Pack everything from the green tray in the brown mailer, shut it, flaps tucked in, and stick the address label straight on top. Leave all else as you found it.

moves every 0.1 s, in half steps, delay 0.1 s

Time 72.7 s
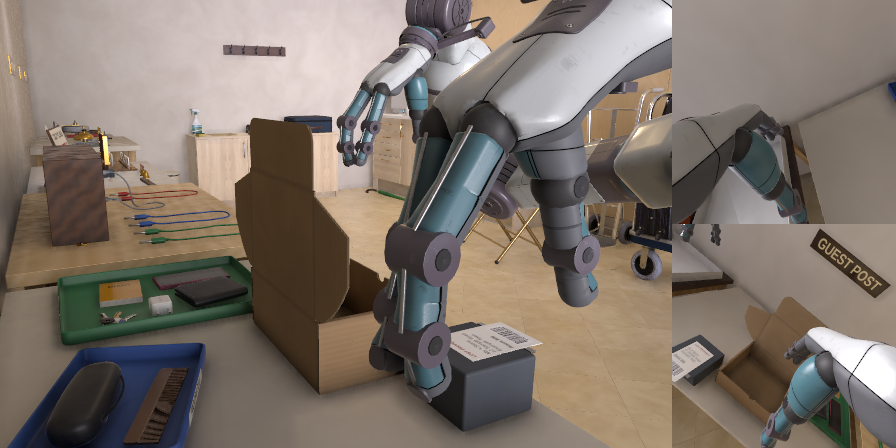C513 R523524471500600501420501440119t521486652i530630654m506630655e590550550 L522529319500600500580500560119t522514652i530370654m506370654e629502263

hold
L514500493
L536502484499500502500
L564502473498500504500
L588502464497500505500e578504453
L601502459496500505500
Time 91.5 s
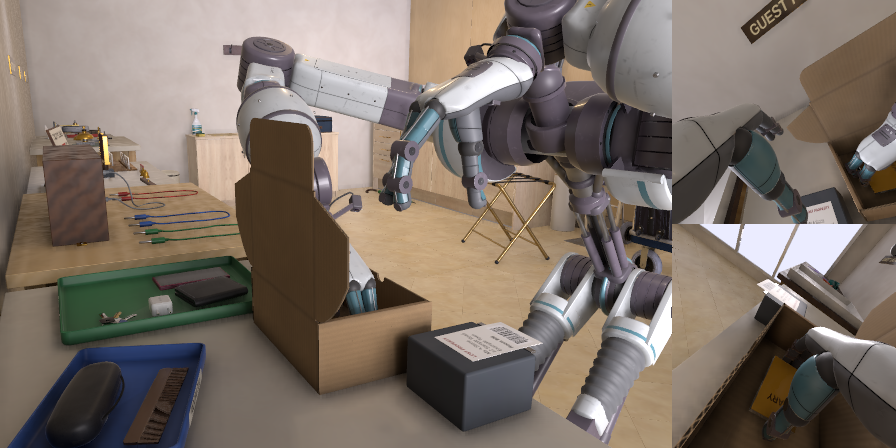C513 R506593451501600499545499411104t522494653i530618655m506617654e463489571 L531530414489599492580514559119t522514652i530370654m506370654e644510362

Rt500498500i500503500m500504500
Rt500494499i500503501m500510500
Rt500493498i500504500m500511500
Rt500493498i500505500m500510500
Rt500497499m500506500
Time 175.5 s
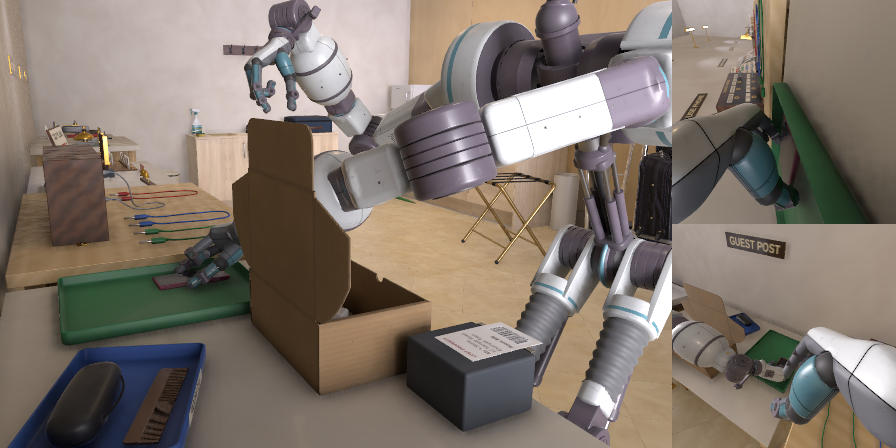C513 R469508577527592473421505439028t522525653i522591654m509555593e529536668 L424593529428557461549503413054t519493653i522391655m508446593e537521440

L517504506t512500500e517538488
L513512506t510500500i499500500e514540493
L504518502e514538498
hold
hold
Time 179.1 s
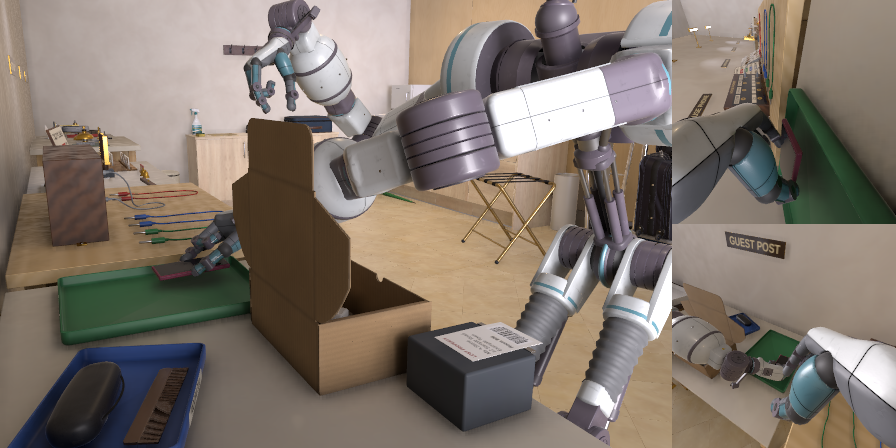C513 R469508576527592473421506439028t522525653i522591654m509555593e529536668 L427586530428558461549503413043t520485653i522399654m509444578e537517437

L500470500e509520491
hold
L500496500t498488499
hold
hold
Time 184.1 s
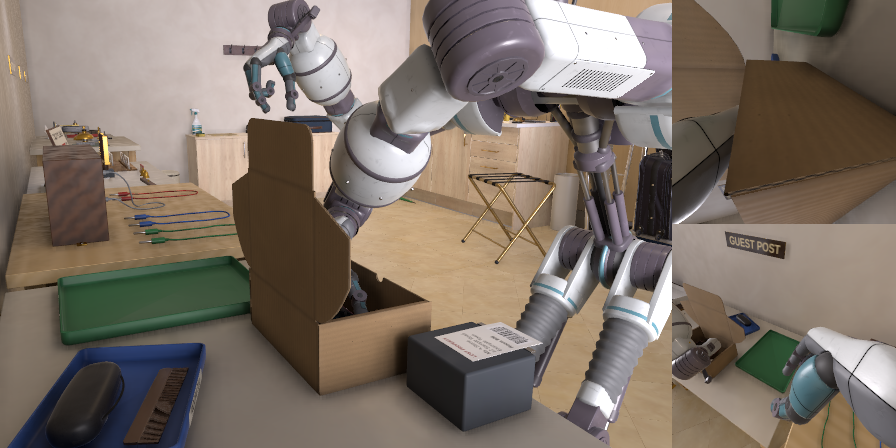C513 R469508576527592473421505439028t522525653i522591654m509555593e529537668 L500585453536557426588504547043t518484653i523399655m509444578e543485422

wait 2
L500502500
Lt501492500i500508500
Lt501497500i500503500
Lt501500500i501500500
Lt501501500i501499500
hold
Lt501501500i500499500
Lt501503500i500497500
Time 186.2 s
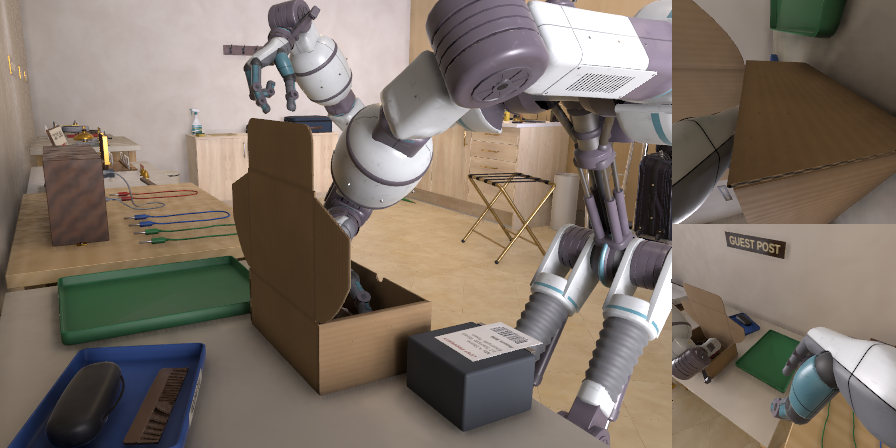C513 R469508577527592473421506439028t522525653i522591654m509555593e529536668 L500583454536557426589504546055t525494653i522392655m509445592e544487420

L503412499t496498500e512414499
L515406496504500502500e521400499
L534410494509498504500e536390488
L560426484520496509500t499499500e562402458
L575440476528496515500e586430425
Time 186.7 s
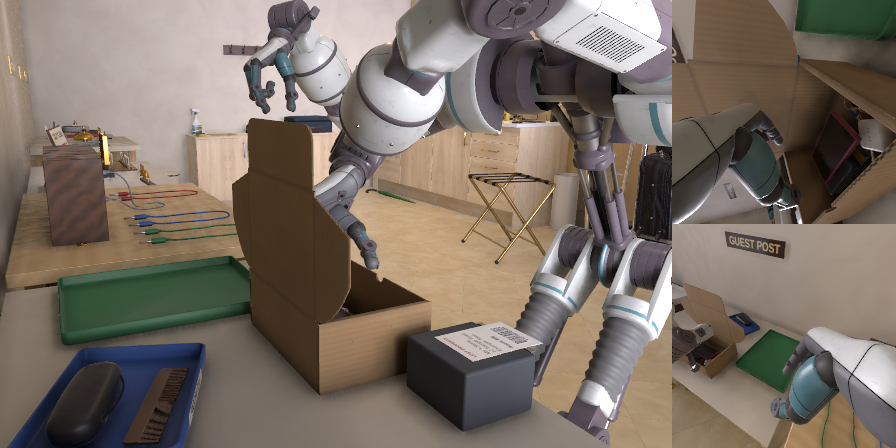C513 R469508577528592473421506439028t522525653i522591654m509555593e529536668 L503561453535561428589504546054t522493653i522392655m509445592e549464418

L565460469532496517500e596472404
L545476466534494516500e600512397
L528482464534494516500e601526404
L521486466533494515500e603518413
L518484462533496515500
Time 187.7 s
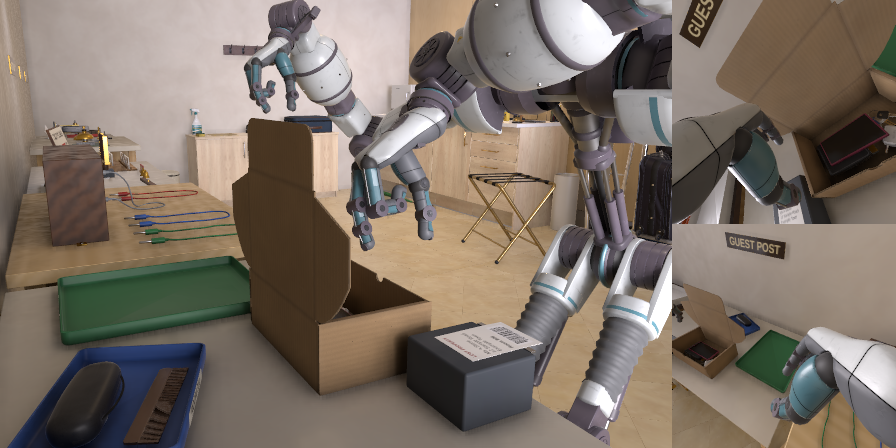C513 R469508577527592472421505439028t522525653i522591654m509555593e529536668 L521547435512597479584501554053t521492653i522392655m509445592e608464374

L513478426532496517500e649540464
L513478425534496518500e649544475
L513480425533496520500e638540488
L512480424533496520500
L512482424532496517500
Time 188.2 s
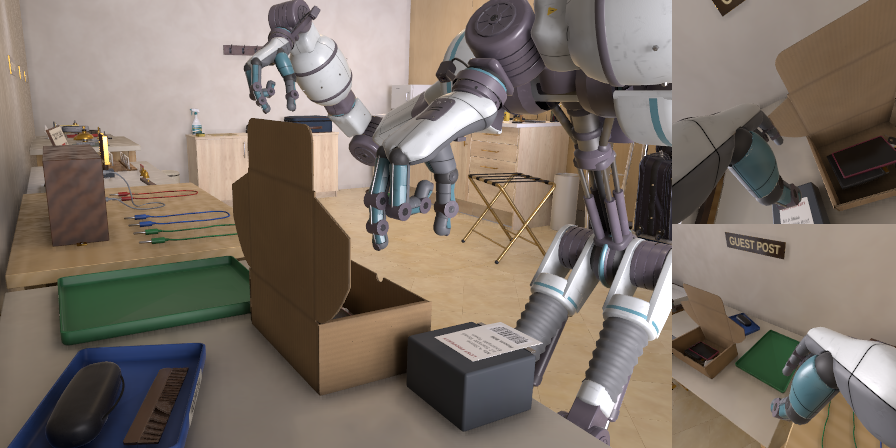C513 R469508577527592472421505439028t522525653i522591654m509555593e529536668 L524542417496599509582498557053t521492653i522392655m509445592e647474366

L512482428530498516500
L509486443524498514500
L506490459517498510500
L502496481510498507500
L500500496
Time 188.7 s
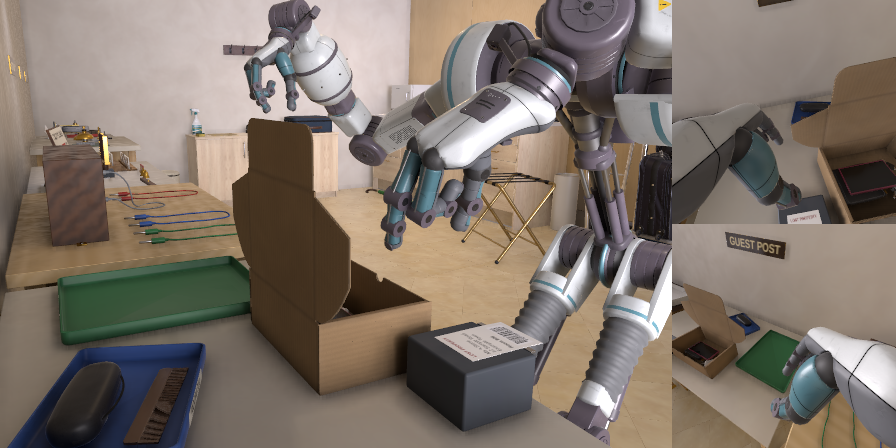C513 R469508576527592473421505439028t522525653i522591654m509555593e529536668 L526537401483593533582494558053t521492653i522392655m509445592e669483367

hold
hold
B499500500
B494502498
B483506494
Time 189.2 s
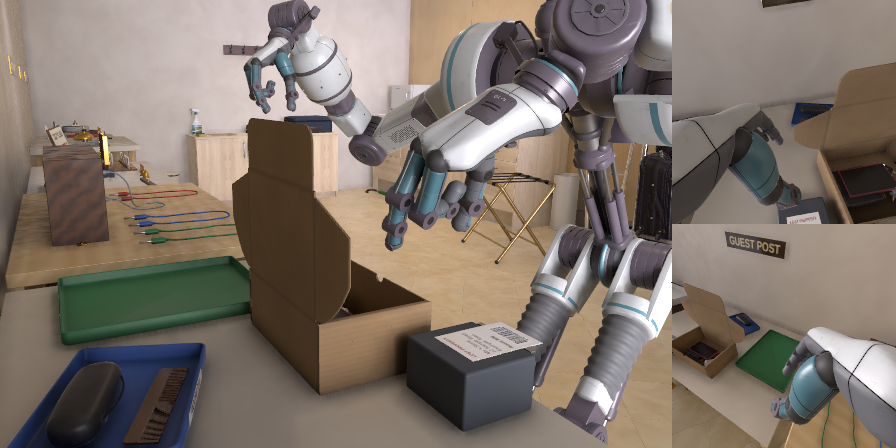C513 R469508577527592473421506439028t522525653i522591654m509555593e529536668 L526537400482592534581495558053t521492653i522392655m509445592e671483367

B470510489
B458513485
B450516482
B444518480
B441519478
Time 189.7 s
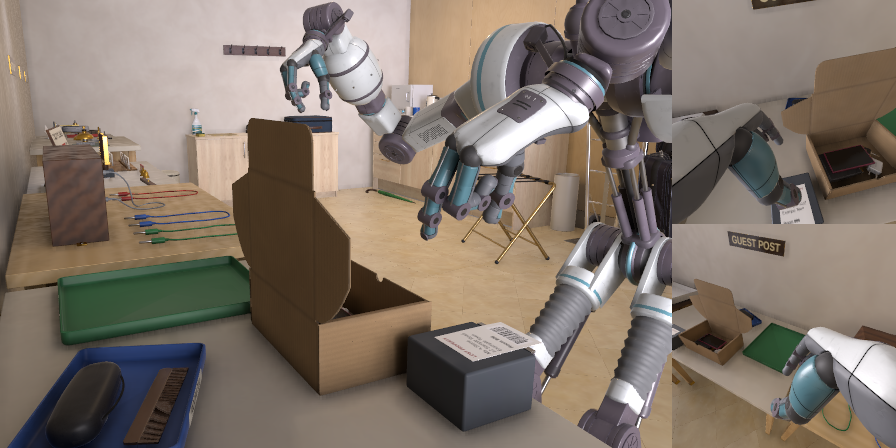C513 R492508592526592471418506443028t522525653i522591654m509555593e552536678 L540537413484592535584495554053t521492653i522392655m509445592e680483371

B441519478
B443518479
B448517481
B455515484
B465511487
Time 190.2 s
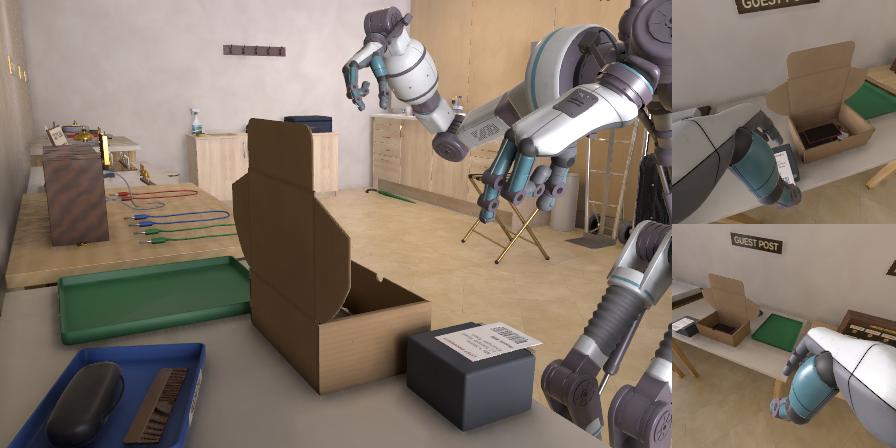C513 R528508612523592469414505450028t522525653i522591654m509555593e595536694 L562536430486592536588495547053t521492653i522392655m509445592e698483378

B476507491
B489503496
hold
hold
hold
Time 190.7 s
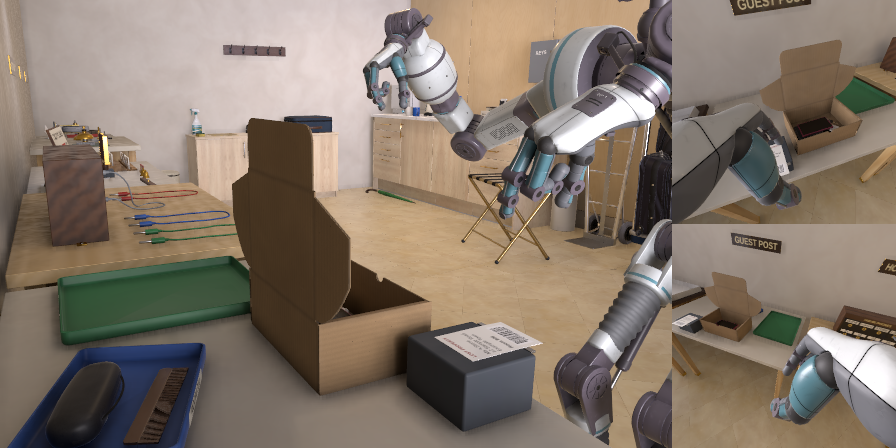C513 R537508617523592469413505452028t522525653i522591654m509555593e611536698 L567537434487592537589495545053t521492653i522392655m509445592e705483380

hold
hold
hold
hold
hold
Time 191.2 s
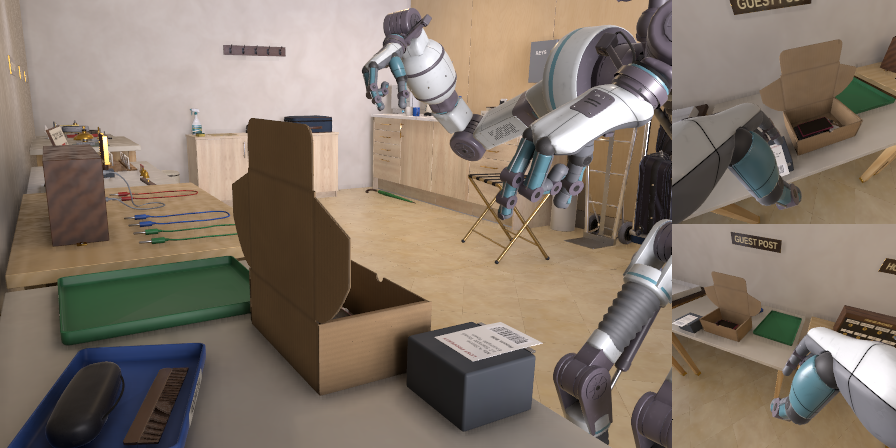C513 R537508617523592469413505452028t522525653i522591654m509555593e610536698 L567537434487592537589495545053t521492653i522392655m509445592e705483380

hold
hold
Rt510504501i500505501m499500502
Rt541525496i499535497m499503523
Rt562550479i504559486m496545558
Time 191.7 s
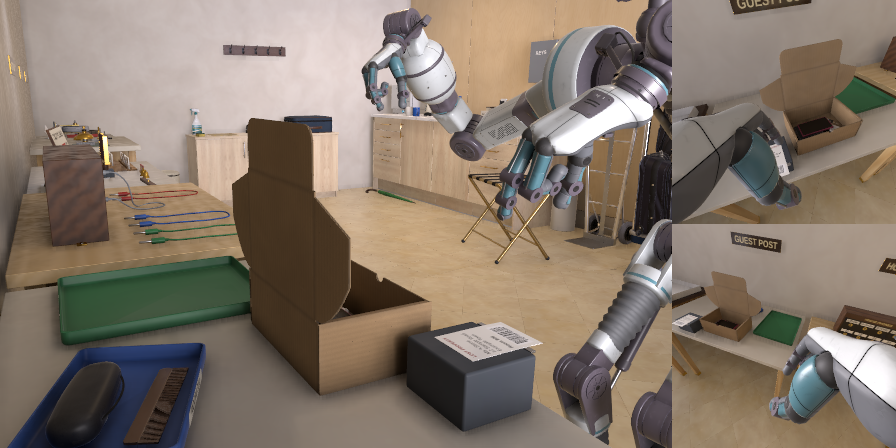C513 R537508617523592469413505452027t528527654i522594655m508555595e610536698 L567537434487592537589495545053t521492653i522392655m509445592e705483380

Rt555571458i509571470m497610546
Rt517577445i511548472m499629504
Rt488557457i511525481
Rt483531477i508511489
Rt489512491i505506494m501508492
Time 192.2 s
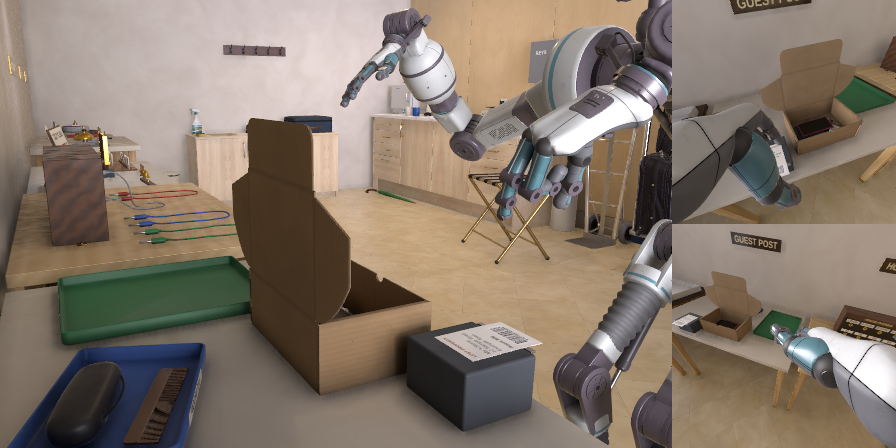C513 R537508617523592469413506452038t581621596i534673624m506686630e610536698 L567537434487592537589495545053t521492653i522392655m509445592e705483380

Rt494504498
Rt498501500m500501499 Lt511494501i500493499m499500503
Lt544472498i503478496m498496526
Rt499500500 Lt566442481i507454484m497453559
Rt499500500 Lt558418458i512446472m498388545
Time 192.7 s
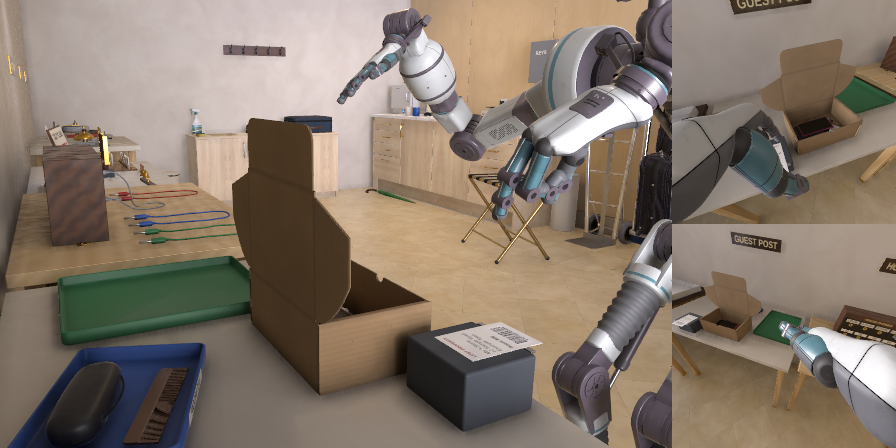C513 R537508617523592469413505452036t575627592i537677620m506690626e610536698 L567537434487592537589495545046t550478654i523377653m507445609e705483380

Rt498501500 Lt515410444i510461476m499377509
Lt486433454i508481485m500417478
Lt479465476i505489489m501472481
Rt499500500 Lt486488493m500490490
Rt501500500 Lt493496499m500492492
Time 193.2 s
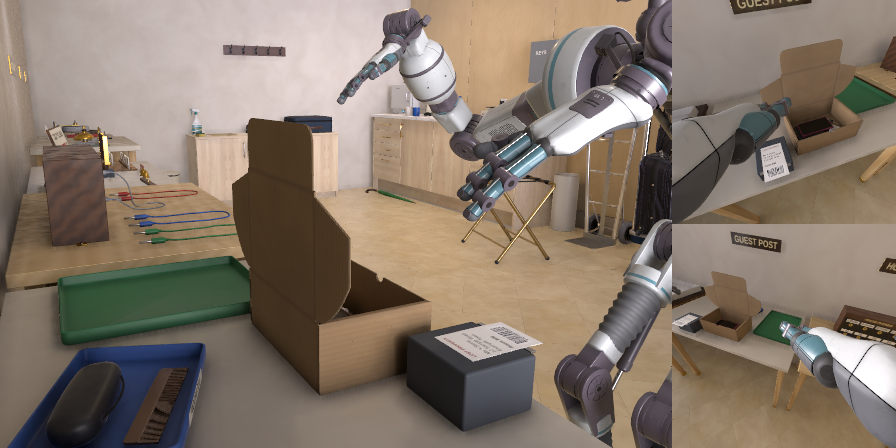C513 R537508617523592469413506452035t573628592i537677620m506690626e610536698 L567537434487592537589495545033t578375592i537326623m506317633e705483380

R497506483498500504500t499500500 L487490505m500494494
R495516460497498507500 L470476512t499499499i500499499
R490526436495498511500 L446460521t499500500
R486532416493498514500 L429448529t501500500
R485536405491498515500 L418440532t499500500e410462508
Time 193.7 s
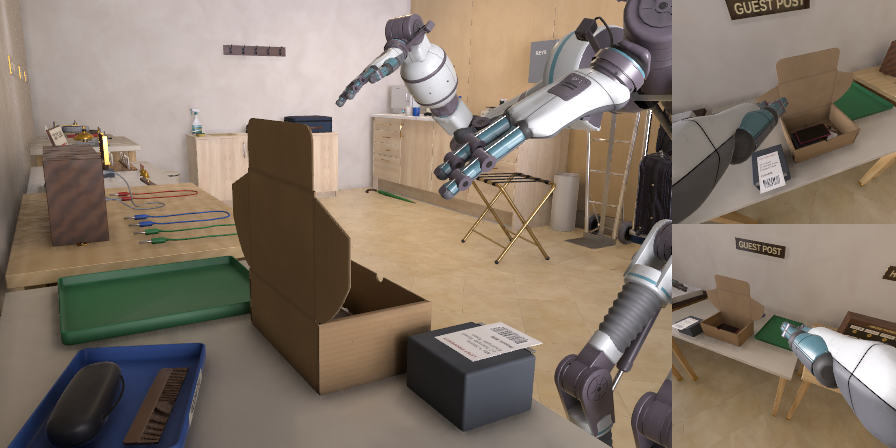C513 R536512607518593467413499451035t572628592i537677620m506690626e610537698 L559530437487592537589495545035t573372592i538323619m506310626e697481380

R487538401490498517500 L418438534e409454515
R487540401489498519500 L418438534
R488540399489498519500 L418444534
R488538399489498519500 L413446534
R486540398489498519500 L410452535e410464533
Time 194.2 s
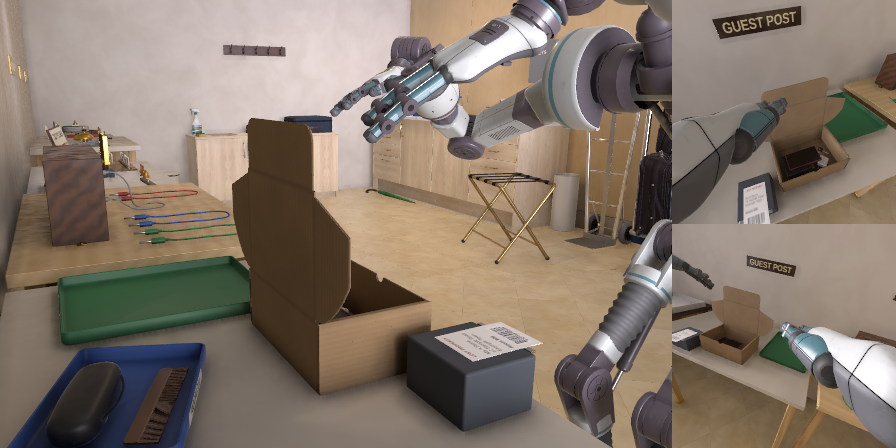C513 R532522579505592460416482449035t572628592i537677620m506690626e607536697 L536514447488592537589494545035t572372592i538323619m506310626e672470384

R484540397489498519500 L408458536e410466537
R486538398489498519500 L407464538e408476541
R488536408490498517500 L413476534e418484539
R491532421491498515500 L425492529e430490536
R492526428491498514500 L433498524
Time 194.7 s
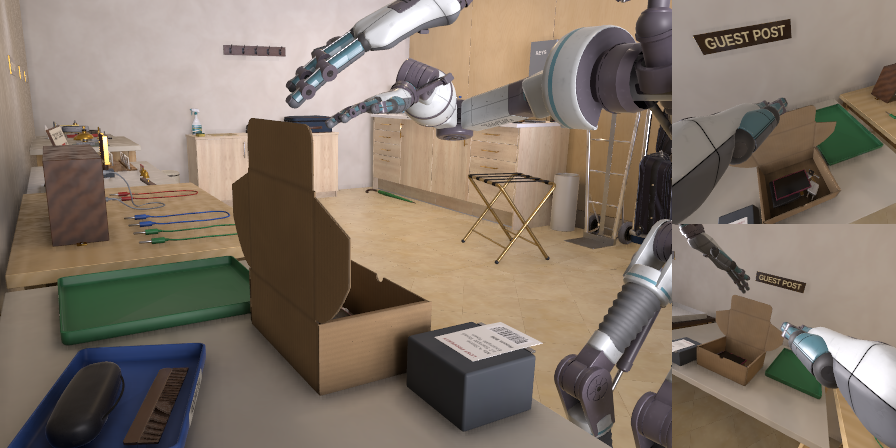C513 R527533553492588453421466449035t572628592i537677620m506690626e595523697 L512505457488592537589494545035t572372592i538323619m506310626e648463394

R494520442493498510500e452414493 L455504516
R495512464494498508500e468412494 L477504507499500502500
R497508483e485456495 L491504500
R497508488496502503500e493536492 L495500502
R496508480496500503500e492598483 L492502503
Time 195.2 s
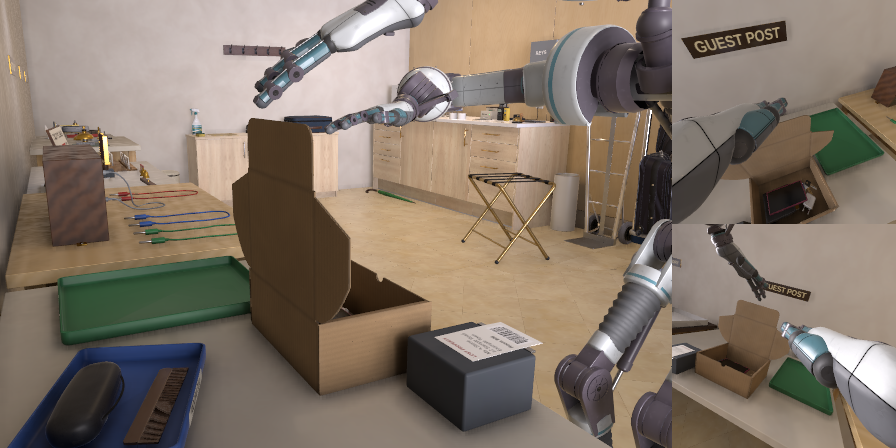C513 R526537542486585450424458450035t572628592i537677620m506690626e585502695 L503505459488592537589494545035t572372592i538323619m506310626e638462400

R498510477496498503500e491598476 L489506504
R496508476498498504500e489570477 L488502503
R498510477498500504500e489554477 L490504502
R499508478498500504500e491548478 L493502501
R499510475497500505500 L494500504
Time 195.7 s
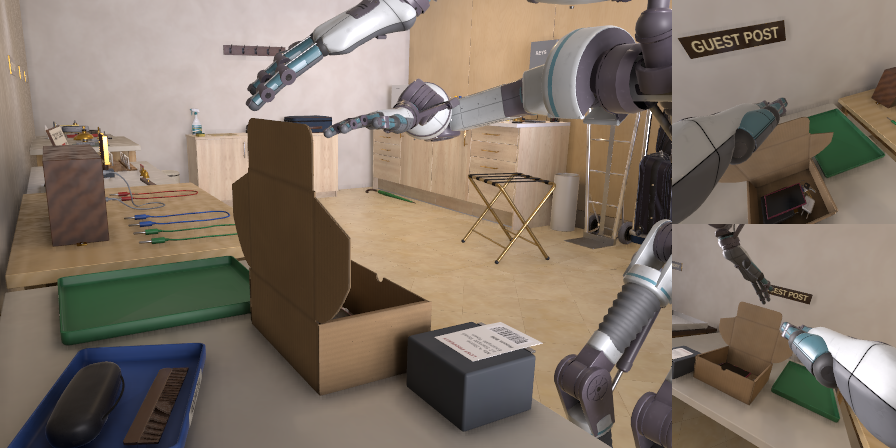C513 R525539536484584447426455450035t572628592i537677620m506690626e582523689 L500506460487592536589494545035t572372592i538323619m506310626e635463401

R493520453496498509500
R488530428494498513500 L497502501
R484536411493498514500
R487540401492498516500
R488542399491498518500
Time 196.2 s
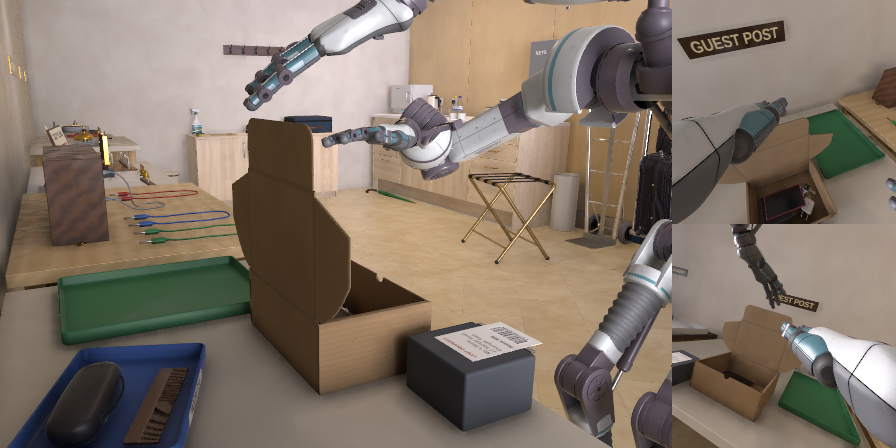C513 R522546518477579443432445451035t572628592i537677620m506690626e577549673 L499506461487592536589495545035t572372592i538323619m506310626e634463402

R490542400491498518500
R489540402490498517500
R487542401490498517500e514584400
R485544400491498518500
R485542400491496518500
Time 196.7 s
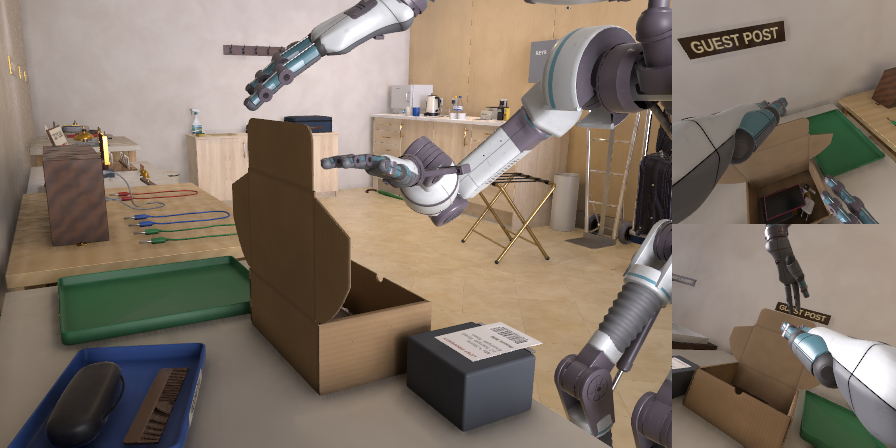C513 R518556490466570436443431455035t572628592i537677620m506690626e578577644 L500506461487592536589495545035t572372592i538323619m506310626e634463402

R488542404490496517500
R487540410490498517500
R489536424491500514500
R491528440495500511500
R495518464497500507500
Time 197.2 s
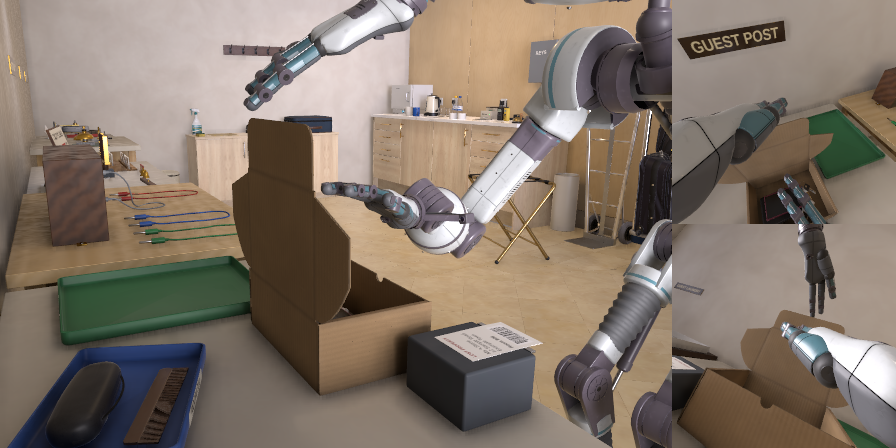C513 R514565466459559431455421459035t572628592i537677620m506690626e584592618 L500506461487592536589495545035t572372592i538323619m506310626e635463402

hold
R500502500
hold
hold
R493500497 L502510501
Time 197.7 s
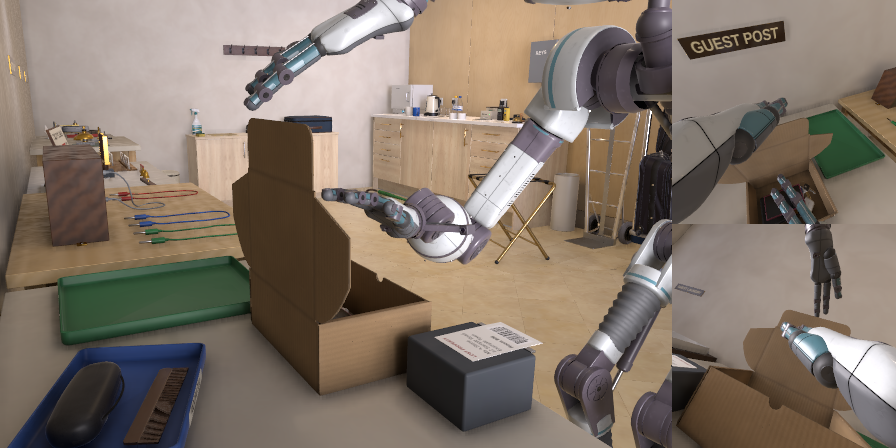C513 R514567463457557430457419460035t572628592i537677620m506690626e586595613 L500506461487592536589495545035t572372592i538323619m506310626e635463402

R485498489 L506524505
R479496484 L509532509
R474494481 L511534510
R473492483e474486485 L527526517e513502491
R476494486 L551516528e527494486
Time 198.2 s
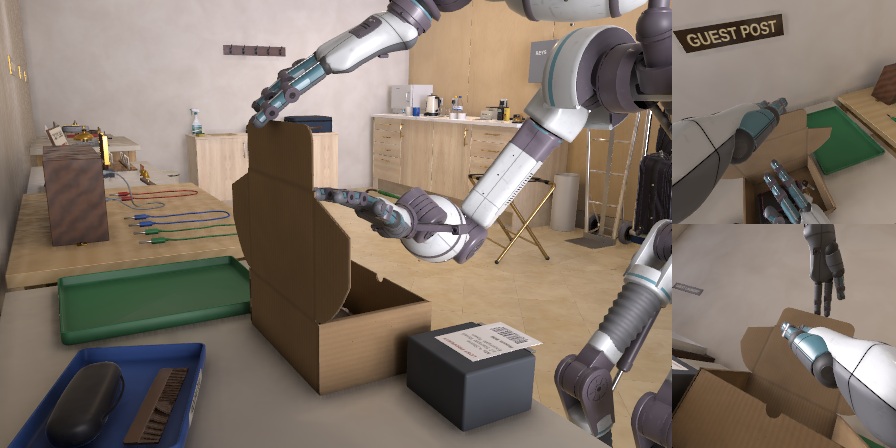C513 R509566459458557430456419460035t572628592i537677620m506690626e583593609 L502513463487592536589495545035t572372592i538323619m506310626e635466400

R484494492 L568512534e535494481
R495498496 L572518539501502498500e535496481
R496502498 L558522532
R496506498 L540528523m499502502
R496508498 L530534512
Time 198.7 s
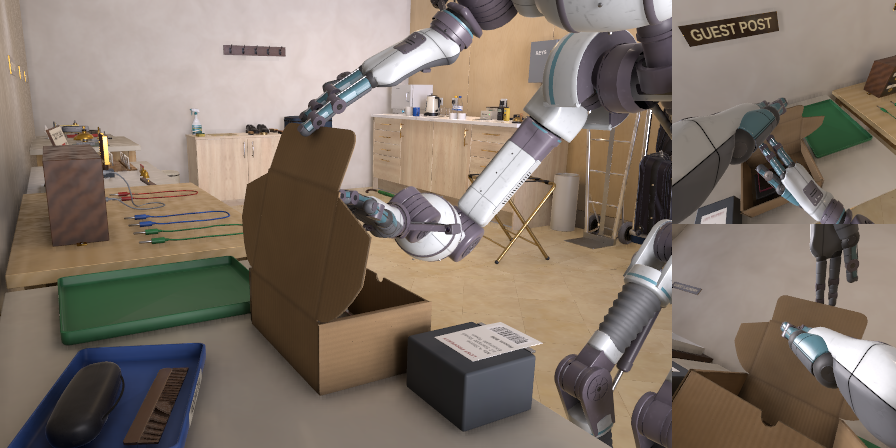C513 R506565457457557430457419460035t572628592i537677620m507690625e580592607 L518517471486592536589496545037t572372592i538323619m507308622e643464396

R496508498 L529536505m498505506
R496510498 L527538504504500495500
R496510498m498498502 L522538506507498494500m496505506
R495512497 L514538509507496494500m495505506
R495512497 L506536510509494495500m495506507e500516496
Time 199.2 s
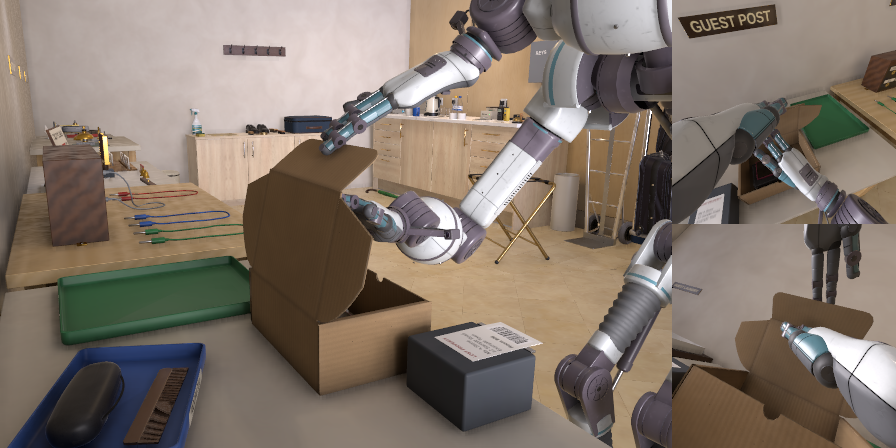C513 R506567457457556430458418461036t572628592i537677620m508691624e581593607 L525525474485592537589497545037t572372592i538322619m509308623e647468393

R495520497m497497503 L503540508512492499500m494507508e499516497
R493530497 L499546506512492503500
R509536509500498491500 L495548502511492505500m495506507
R535532530499496484500m498498502 L487544499511494505500
R545520537496496480500m500501500 L480536495508494506500m495504504
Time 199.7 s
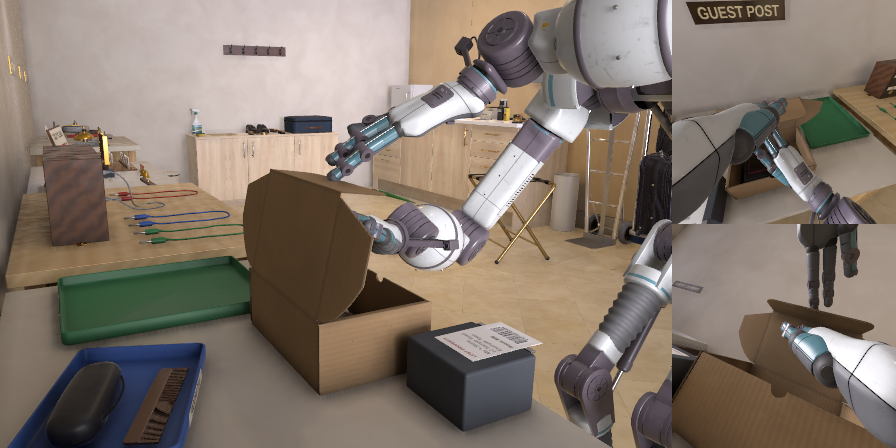C513 R507574459460558429455420461034t572628592i537677620m505688627e584594608 L525534476478588541587499549035t572372592i538323619m507312628e648475391

R540506532493498481500m501502499 L475530493506494505500
R540496532491498478500 L474524490507496503500m496503502
R547492540488496470500m501500499 L476522489506498501500m496502502
R541486544487498467500e516496550 L495514496510496502500e506514496
R525478541485500466500 L519508502514492504500
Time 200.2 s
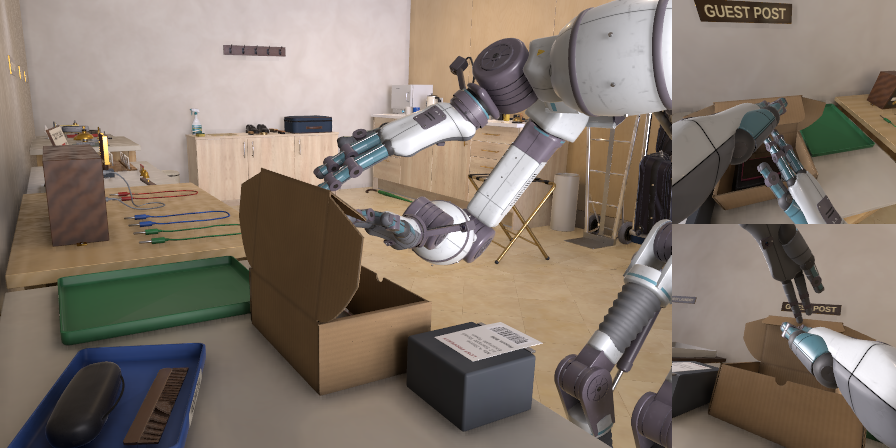C513 R520574469475559423438429466035t572628592i537677620m506689626e591596620 L520540474470585544585503552035t572372592i538323619m506312627e647482391

R510474536485500466500 L544504501521488508500m497502502
R498472532485500466500 L560502495525486512500
R493468530482502467500 L557502483528486515500m498500500e577550472
R491466533482502467500 L538500471531486514500m499499499
R490466535484502468500 L526500459532486513500m503498498
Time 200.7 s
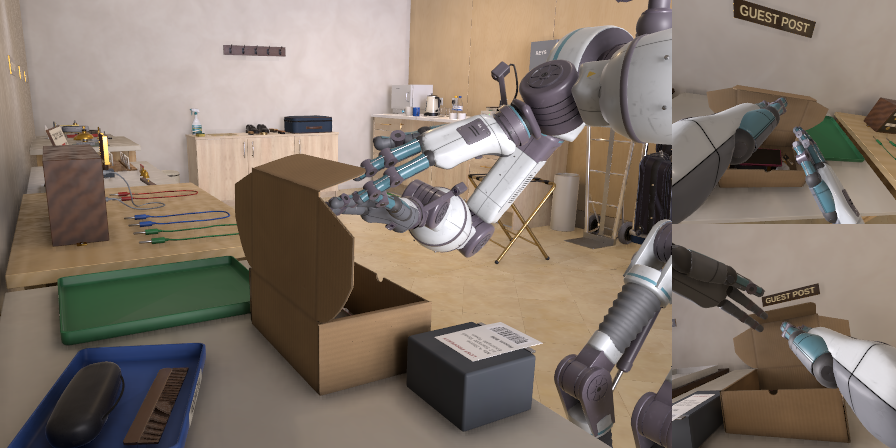C513 R522566478492551414418448476035t572628592i537677620m506689625e592595628 L532539473455571555578502562034t572372592i538323619m503313628e661492385

R488466534484502468500 L521498450531486514500m503498498
R487470532484502468500 L520498443531486514500
R487468532484502468500 L521496441531486514500m501499499e574540493
R484468530484502468500 L517496444530484516500e571538494
R480470528482502467500 L514498447530484516500e563542498
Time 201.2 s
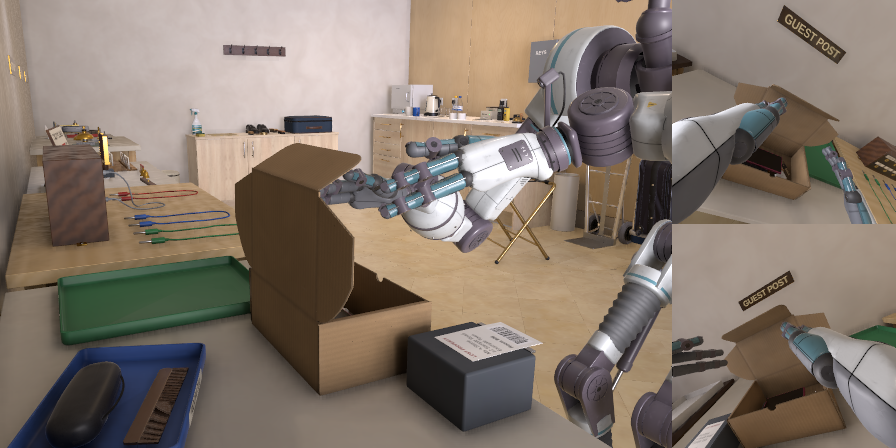C513 R520556487505538408405472484035t572628592i537677620m506689625e592593633 L537537459439547564570493571035t572372592i538323619m506311626e682505381

R473470529482504467500 L510500445530486516500e556544502
R466464530482504467500 L507498439530486516500
R450456532483506470500 L498496424526488515500e549550508
R430450531483508470500 L488494408523492513500e541554511
R417450525481508469500e463484480 L473496401520492514500e526562515
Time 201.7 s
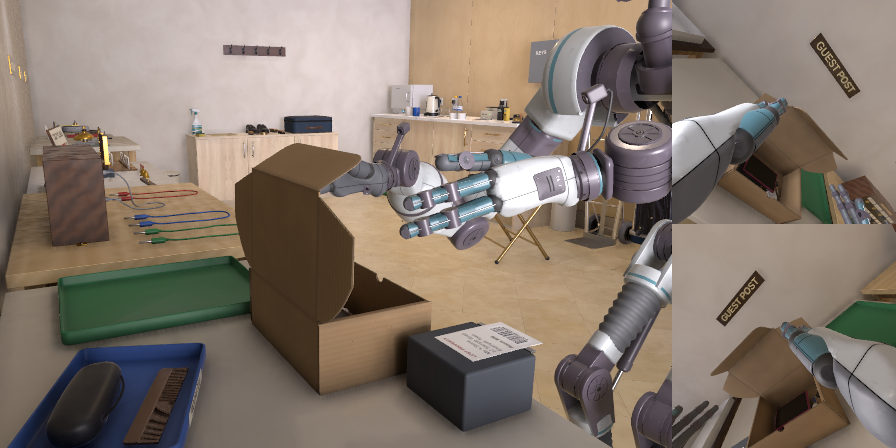C513 R509545495510520402400500490035t572628592i537677620m506689625e590591634 L538535442427521565563483576035t572372592i538323619m506311626e697516381

R410456517481508471500e459486470 L462498402520492514500e507570519
R408466499484508477500e458488454 L443502415516494512500e477572520
R407482476489508481500e455490437 L425508434512494508500e448560517
R415496451494504489500 L408512457506496505500e422540516
R422512430 L398516476e406526516
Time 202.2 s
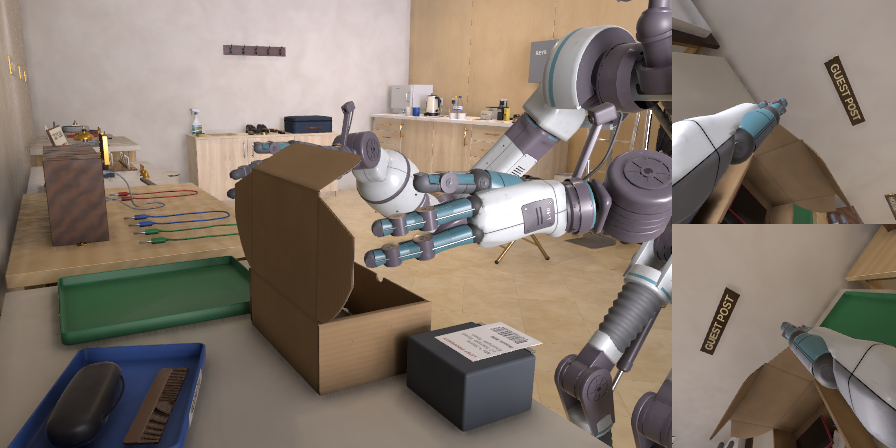C513 R485535495507504400403522494035t572628592i537677620m506689625e578587624 L523535420423504563561478576035t572372592i538323619m506311626e695531385

R429520420500502500500 L394518490e399516517
R434522420 L397520494e400512519
R446518432 L414516495e418508519
R460514448 L436510499e440504516
R479508470 L464504501e464502510
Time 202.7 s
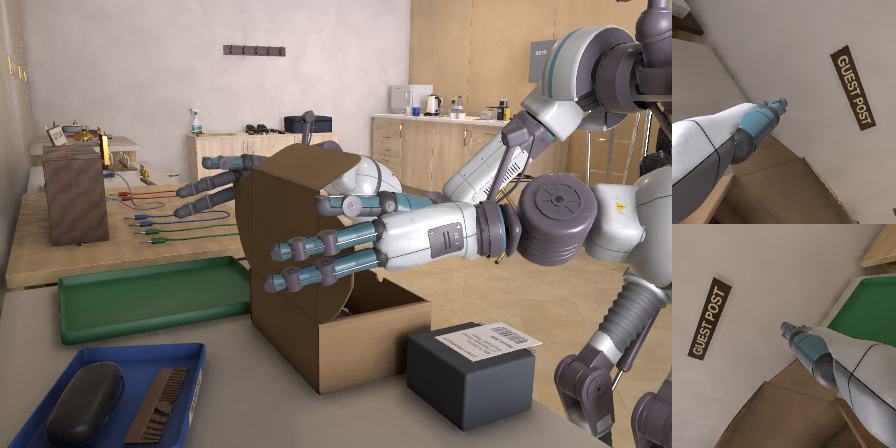C513 R467539475507503400403523494035t572628592i537677620m506689625e566581604 L498540416423503563561478576035t572372592i538323619m506311626e671534389

Le487502505
hold
R503502499 L500498504500498500500
hold
hold
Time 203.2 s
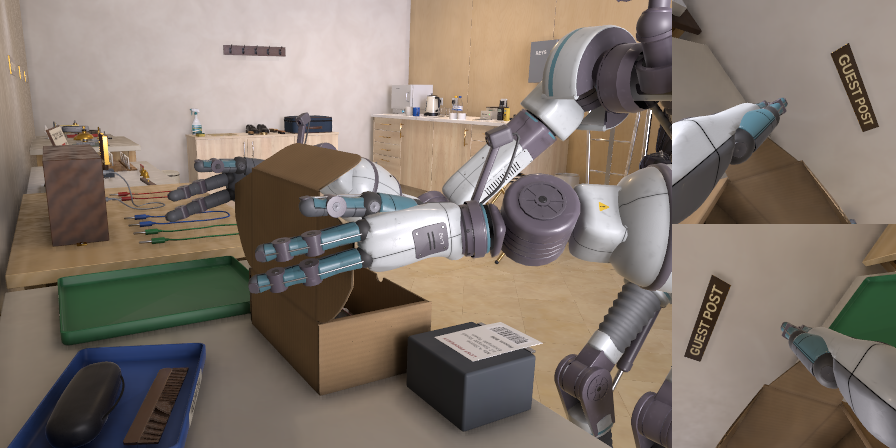C513 R466540473506503400403522495035t572628592i537677620m506689625e565580600 L495540416422503562560478577035t572372592i538323619m506311626e666535391

hold
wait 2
R502498501
hold
hold
R502500492500502500500 L493500506
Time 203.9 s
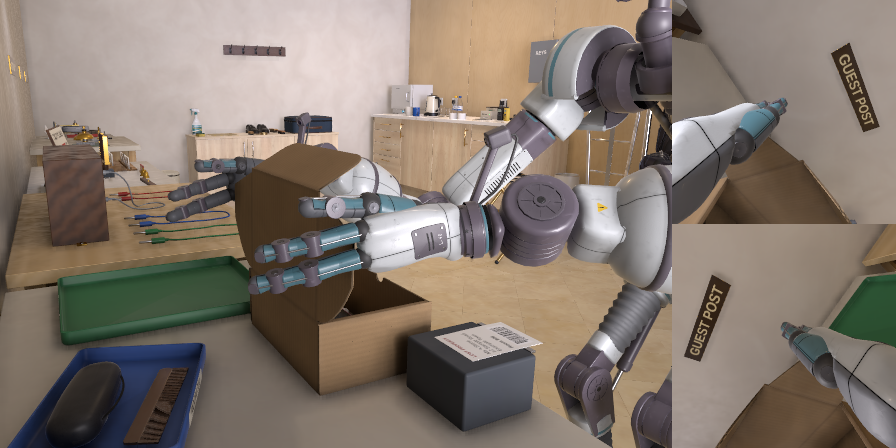C513 R466540473506503400403522495035t572628592i537677620m506689625e565581600 L495540416422503562560478577035t572372592i538323619m506311626e666535391

R506500487 L490500513500502500500
R515500492496502498500 L498498519504500502500
R527498499495504497500m500499501 L515496520505498503500
R540496504490506498500 L528496531508496506500
R550496501488506497500m501499502 L530494539510494507500
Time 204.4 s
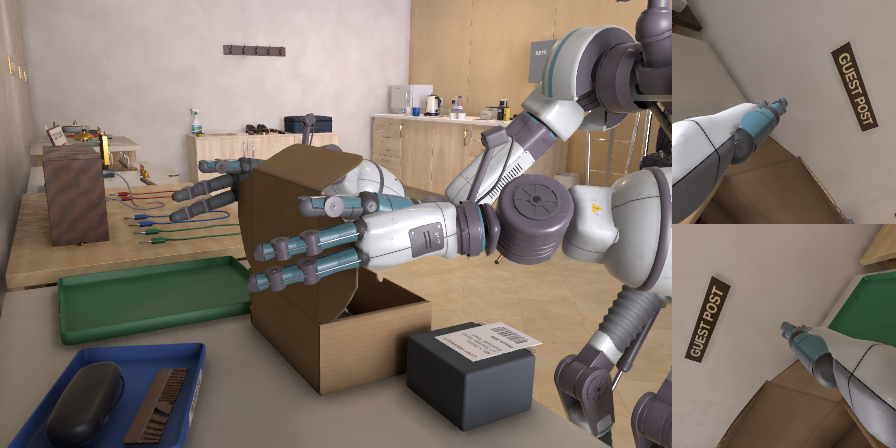C513 R468539472504502400403523497035t572628592i537677620m506689626e568583598 L495540419422502562560477577035t572372592i538323619m506311626e667538392

R555496497486506496500m501500500 L530494545512494508500
R556496493485506495500m501500501 L527494550515494511500
R557498487484506492500m500501499 L525496556516492512500e511612567
R558500481481508493500 L518498560516490512500m500500499e500626589
R552500469481516493500e582544430 L506498558515486511500e483632611
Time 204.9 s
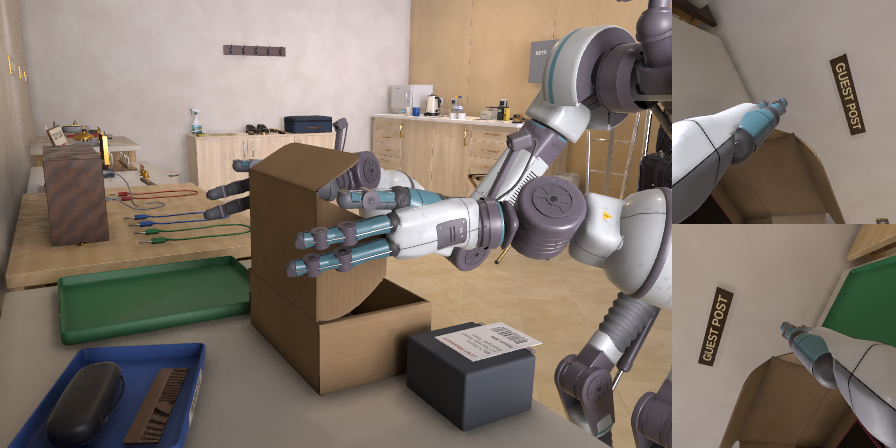C513 R482537473498490400404526500035t572628592i537677620m507689627e583595593 L503537430418490556557473578035t572372592i538323619m506310626e673560402

R542498462483522494500e583536417 L497496554514480513500e469628631
R531496462484522497500e575526416 L489496546514478513500m500500501e460616642
R523498465484520497500e567518423 L485498537512478512500m500499500e454600649
R512496470486520496500m499500500e557508425 L481496526513478510500m500501501
R503496475486520496500e548502430 L480498515514480509500m500501500
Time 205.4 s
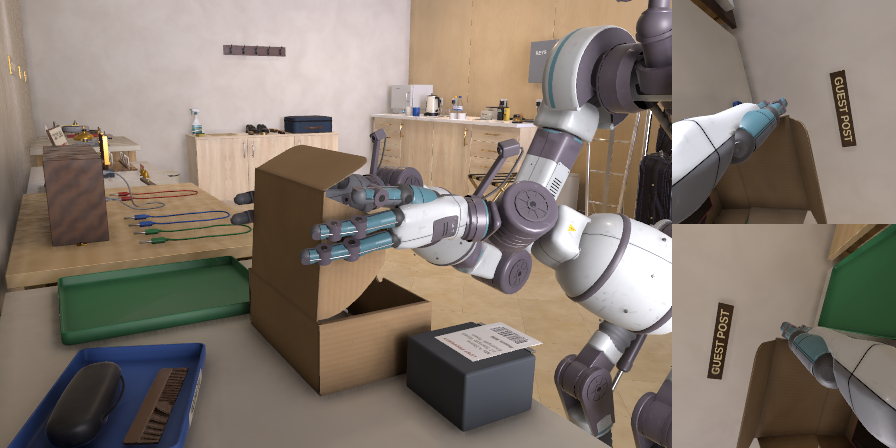C513 R491536464480476405406531512035t572628592i537677620m507690626e602603573 L502536442412477541546470583036t572372592i538323619m506310625e665589433

R502504481e529502458 L487504509508488506500
R506512487e511504494 L496512509m499502502
R514514498496500498500m496496505e503506521 L508516511503498504500m497502503
R524516505496498500500m494495506e501510540 L519516516503500504500
R529516509498494499500m493495507e487508565 L525518516502506501500m496502503
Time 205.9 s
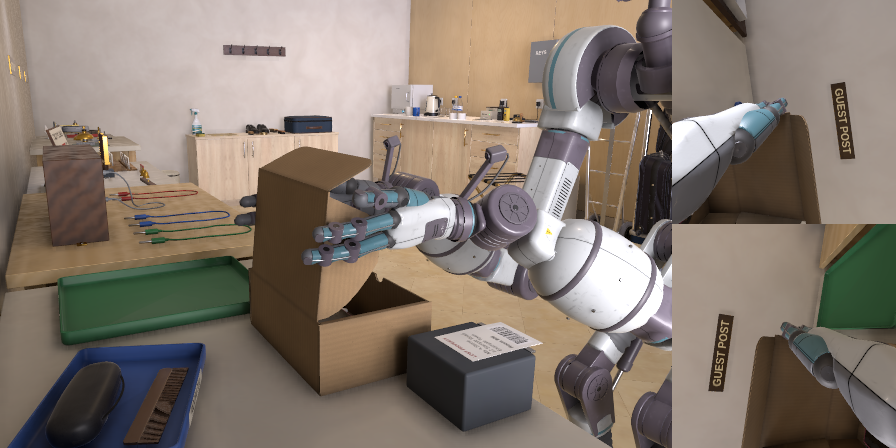C513 R492536462471472409407532520037t572628592i537677620m510693622e608604567 L501537444409472531539468586036t572372592i538323619m509309624e661597450

R529514514499488497500m493494507e467502584 L529514514501512498500m495503504
R524514514502482496500m492494507e453492595 L526514510500516496500
R518514513504480495500m492493507e444484595 L523516508501520494500m494504506
R515512511504478495500e441476594 L519512507501522494500m493505507
R516512512506476496500m492494506 L521514508499522493500m492505506
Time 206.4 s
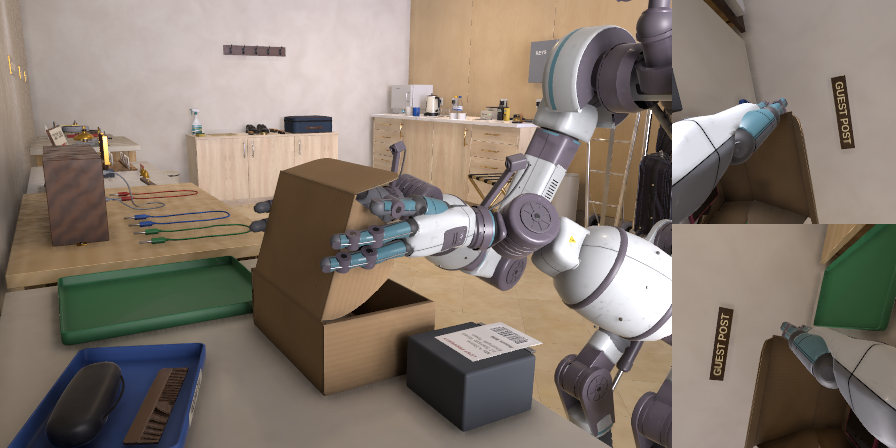C513 R498540466479475406406530512036t572628592i537677620m508691624e600604588 L508540447412475539546469583037t572372592i538323619m509307622e670595440

R519518516511474496500 L524518511498526490500
R523524517513470495500m492494507 L526524515495530487500m491506507
R523526517513468495500 L528528515495534487500m490507508
R521528516512470497500m491493508 L524530514495532487500m489508509
R514522509507478494500m491492509 L513524510500524491500
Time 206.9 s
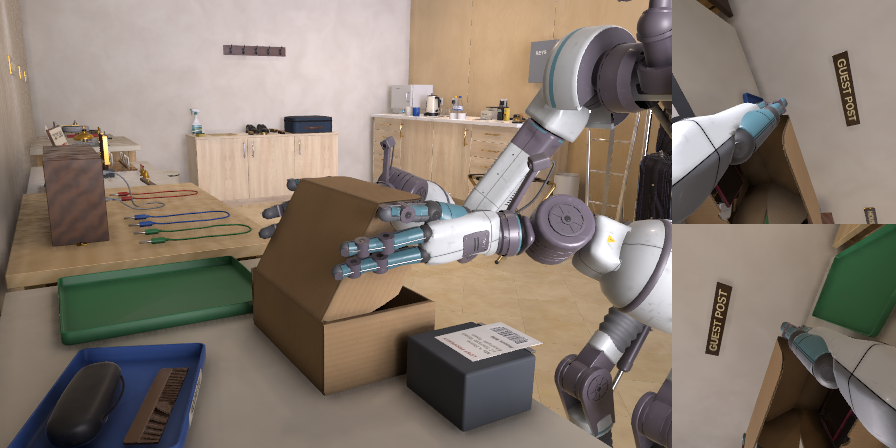C513 R504544472499486401404529497036t572628592i537677620m508692623e583592615 L516545448419487557558471576037t572372592i538323619m510307622e682579416

Rm490491510 Lm488508508
Lm489506505
Lm489507506
R502508490498492495500m491491509 Lm489506504
R497506492503484495500 L491506509506518496500m490507505
